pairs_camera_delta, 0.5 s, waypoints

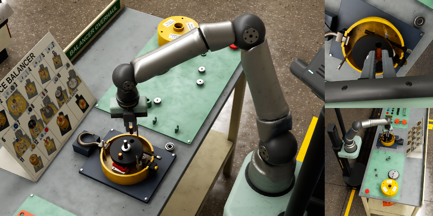R -100 62 1503, 2 67 74, 100 -4 1, 11. Camera 2236, -1 -67 -74

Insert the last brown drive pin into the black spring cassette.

position x=+0 y=+16 z=+17 rotation rx=+0.0 ry=-0.2 rz=-0.1 grip=-11
